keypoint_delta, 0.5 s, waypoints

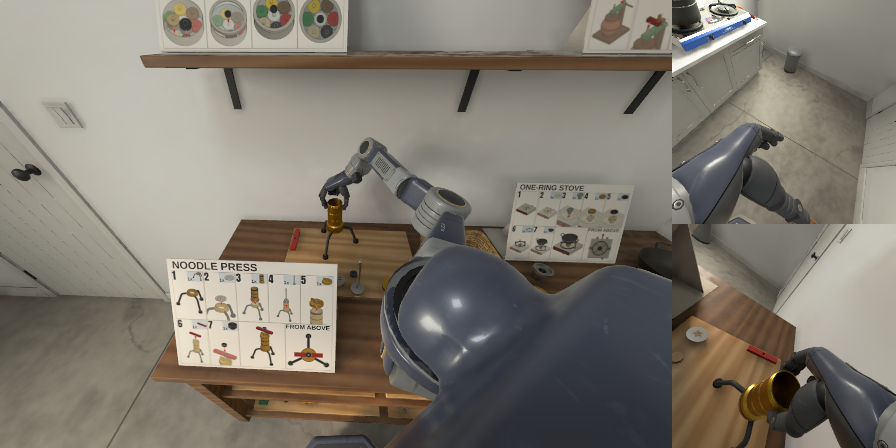R -3 477 669, 0 100 0, -97 0 24, 50, tips 15 14 124, 24 80 125, 6 79 125, -10 40 65, -21 39 59. L -557 252 -189, -19 70 69, 70 -40 59, 96, tips 15 12 123, 21 -106 124, 4 -106 125, -13 -107 122, -28 -104 102. Base. Head -47 40. Camera 685, 0 65 76, 100 0 0

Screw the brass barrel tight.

R500500500468500480530500520t503531493i499484498m500487497r500500494l501500496 L500500500 B500500500 E500500
